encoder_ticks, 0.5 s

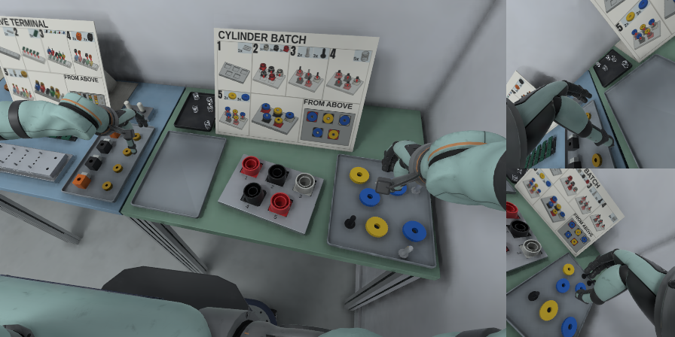R joints 2 147 -28 132 66 -6 75, 369 -397 205, 0 0 -100, 100 0 0, 32, tips 12 17 105, 20 62 106, 5 62 105. L joints 76 68 -77 122 72 -86 111, 485 193 131, 0 0 -100, -100 -9 0, 77, tips 12 6 104, 18 -84 105, 3 -83 105. Torso joints 283. Base. Camera 73 -212 661, 53 14 -83, 14 -99 -8
2075,3723,1733,3554,2804,1983,2905,32,12,17,105,20,62,106,5,62,105,2917,2817,1172,3436,2867,1070,3308,77,12,6,104,18,-84,105,3,-83,105,283,0,0,2048

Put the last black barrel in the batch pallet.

2074,3723,1734,3554,2804,1982,2906,32,12,16,105,20,62,106,5,61,105,2920,2823,1160,3497,2881,999,3413,77,12,6,104,18,-84,105,3,-84,105,283,14,27,2013
